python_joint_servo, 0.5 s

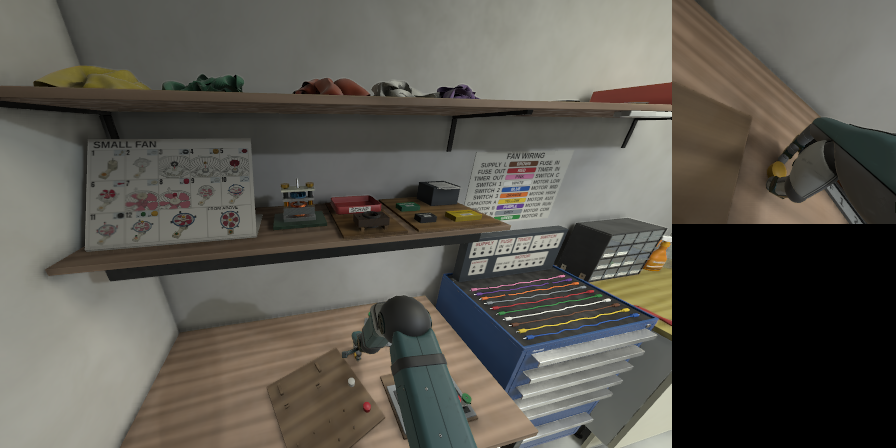R joints -4 57 95 -9 0, 676 54 18, 0 0 -100, 100 6 0, 11, tips 15 29 124, 15 66 126, 7 43 74. Torso joints 704. Base. Camera 32 169 872, 92 -4 -39, -4 -100 0
arm.servo_j([-0.064, 0.993, 1.658, -0.154, -0.001])
arm.gripper.move(0.011)
arm.move_thumb(0.015, 0.029, 0.124)
arm.move_index(0.015, 0.066, 0.126)
arm.move_middle(0.007, 0.043, 0.074)
torso.move(0.704)
base.move(0.000, 0.000, 0.000)

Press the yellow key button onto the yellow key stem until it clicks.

arm.servo_j([-0.065, 0.959, 1.675, -0.137, -0.001])
arm.gripper.move(0.000)
arm.move_thumb(0.016, 0.043, 0.120)
arm.move_index(0.017, 0.052, 0.121)
arm.move_middle(0.007, 0.044, 0.069)
